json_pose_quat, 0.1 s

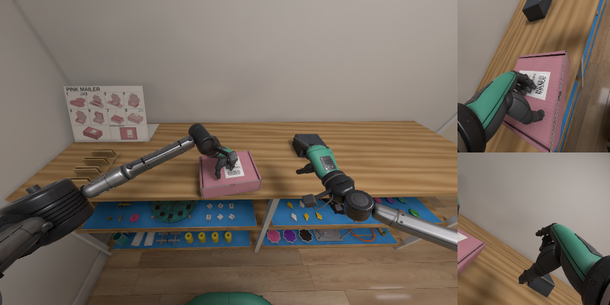R 511 -239 184, 77 15 -62, 61 12 79, 71, tips 15 -12 123, 15 105 124, 6 44 74, -10 40 66, -22 39 59. L 519 18 88, -10 8 -99, -77 62 13, 53, tips 15 -13 124, 22 -82 125, 4 -81 125, -12 -81 121, -28 -83 110. Base. Head 0 37. Camera 121 1 547, 74 0 -67, 0 -100 0
{"right": {"position": [0.511, -0.239, 0.184], "rotation": [0.279, 0.573, 0.693, 0.337], "gripper": 0.071, "thumb": [0.015, -0.012, 0.123], "index": [0.015, 0.105, 0.124], "middle": [0.006, 0.044, 0.074], "ring": [-0.010, 0.040, 0.066], "little": [-0.022, 0.039, 0.059]}, "left": {"position": [0.519, 0.018, 0.088], "rotation": [0.027, 0.432, -0.899, -0.059], "gripper": 0.053, "thumb": [0.015, -0.013, 0.124], "index": [0.022, -0.082, 0.125], "middle": [0.004, -0.081, 0.125], "ring": [-0.012, -0.081, 0.121], "little": [-0.028, -0.083, 0.110]}, "base": [0.000, 0.000, 0.000], "head": [0.001, 0.649]}

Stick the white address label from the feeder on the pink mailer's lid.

{"right": {"position": [0.512, -0.239, 0.183], "rotation": [0.278, 0.574, 0.693, 0.337], "index": [0.015, 0.106, 0.123]}, "left": {"position": [0.541, 0.003, 0.085], "rotation": [0.028, 0.433, -0.898, -0.064], "index": [0.022, -0.081, 0.125], "middle": [0.004, -0.081, 0.126]}, "head": [0.002, 0.649]}
